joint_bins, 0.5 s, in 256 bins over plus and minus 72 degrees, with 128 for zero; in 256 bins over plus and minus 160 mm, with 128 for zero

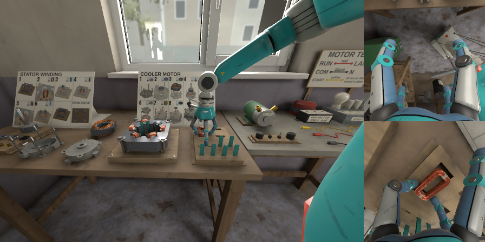R joints 67 76 -96 97 -92 54 -11, 424 -428 12, 1 0 -100, -69 -73 -1, 40, tips 0 -26 123, 96 0 108, 0 27 123, -96 0 108. L joints 105 50 -65 83 -70 109 -29, 464 168 419, 0 0 -100, 0 -100 0, 126, tips 0 73 123, 73 0 123, 0 -73 123, -73 0 123. Torso joints 471. Head -41 26. Camera 145 -61 291, 67 -59 -44, -66 -75 0

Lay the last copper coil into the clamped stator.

128 128 128 128 128 128 128 35 128 133 127 126 128 129 128 122 127 129 128 129 128 128 128 128 128 128 128 255 128 128 128 128 128 128 128 128 128 128 128 128 128 128 128
